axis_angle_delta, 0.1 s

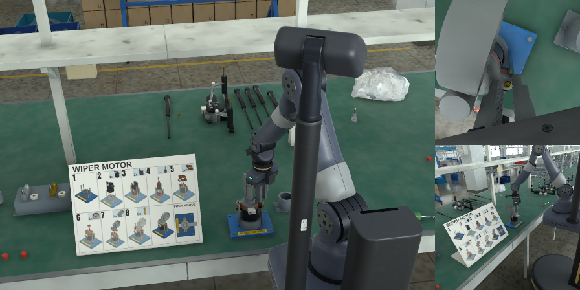R 430 136 126, 0 0 -100, 59 -81 0, 15. Base. Camera -940 446 1200, 84 -10 -53, -13 -99 -2

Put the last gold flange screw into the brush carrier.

position: 0.0 0.0 0.0; gripper: 2.3
base: 0.0 0.0 0.0
